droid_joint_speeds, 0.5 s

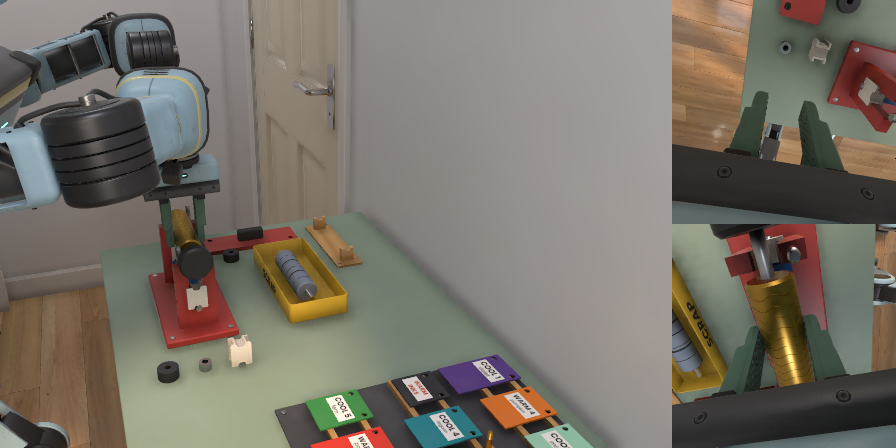R joints 130 10 -96 102 -81 84 -15, 424 24 937, 0 0 -100, -96 -27 0, 35. L joints 131 62 -90 135 102 -93 89, 366 245 972, 0 0 -100, 26 -96 1, 29. Torso joints 383. Base. Camera 564 -938 1381, 9 91 -41, 100 -10 0

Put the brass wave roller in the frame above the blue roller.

[-0.08, 0.00, -0.07, 0.01, -0.10, -0.07, 0.02, 0.78, 0.00, 0.00, 0.00, 0.00, 0.00, 0.00, 0.00, 0.74, 0.000, 0.000, 0.000, 0.000]
